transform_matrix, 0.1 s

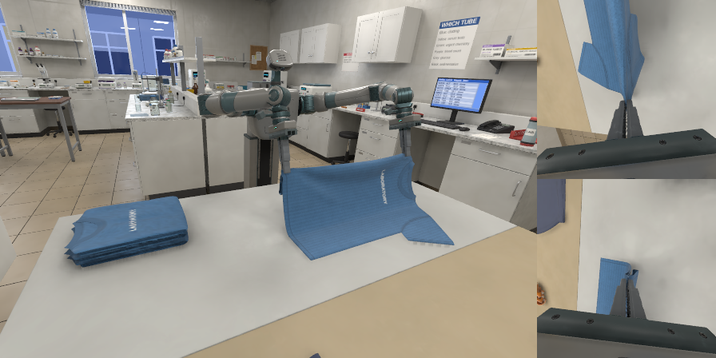R 794 -308 228, 33 0 -94, -94 -1 -33, 4. L 794 315 229, 33 0 -94, -94 -1 -33, 4. Base. Camera 1559 -745 555, -83 40 -38, 42 91 4
right matrix: 0.008 -0.944 0.329 0.794 -1.000 -0.008 0.001 -0.308 0.002 -0.329 -0.944 0.228; gripper: 0.004
left matrix: 0.006 -0.943 0.332 0.794 -1.000 -0.007 0.000 0.315 0.002 -0.332 -0.943 0.229; gripper: 0.004
base: 0.000 0.000 0.000

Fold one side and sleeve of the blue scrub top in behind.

right matrix: 0.008 -0.933 0.360 0.774 -1.000 -0.006 0.006 -0.308 -0.003 -0.360 -0.933 0.215
left matrix: 0.005 -0.932 0.364 0.774 -1.000 -0.007 -0.003 0.315 0.005 -0.364 -0.932 0.216
